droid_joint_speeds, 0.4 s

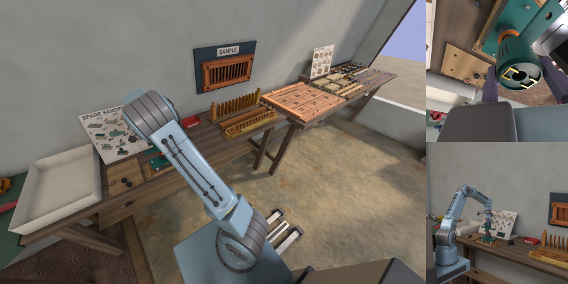R joints -26 40 -23 82 -3 73 23, 629 123 181, 0 0 -100, -70 -72 0, 57. Torso joints 527. Base. Camera 10 141 686, 61 -38 -70, -53 -85 0

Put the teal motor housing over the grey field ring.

[0.02, 0.10, 0.03, 0.06, 0.10, -0.19, 0.03, 0.34, 0.000, 0.000, 0.000, 0.000]
